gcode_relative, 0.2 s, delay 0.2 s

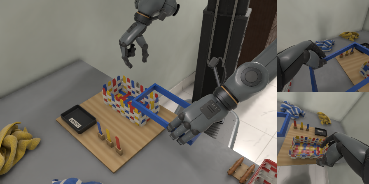R 482 -195 177, 5 20 -98, 73 -68 -10, 26, tips 17 15 124, 26 72 125, 6 44 75, -13 40 67. L 710 48 161, -2 -49 -87, -95 28 -14, 0, tips 17 -43 122, 25 -60 125, 6 -59 124, -13 -57 121. Camera 1142 182 657, -67 -38 -64, -46 89 -4

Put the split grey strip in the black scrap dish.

T1 G91 G1 X1.7 Y-0.3 Z-16.4 A0.4 B0.3 C-2.5 S17.1
T1 M100 (thumb) 0.0 5.3 0.0
T1 M100 (index) -0.2 -2.0 0.0
T1 M100 (middle) 0.0 0.0 -0.9
T2 G91 G1 X8.3 Y8.7 Z5.0 A-1.3 B-0.7 C0.4 S0.0
